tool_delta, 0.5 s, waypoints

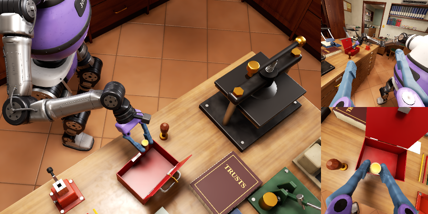R -13 1034 477, 47 78 -41, -67 1 -75, 22. L 38 787 1103, -46 7 -89, -82 -43 39, 100. Camera 1161, 3 86 52, 100 -4 0

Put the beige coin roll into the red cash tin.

R533570548493500508478 L500500500
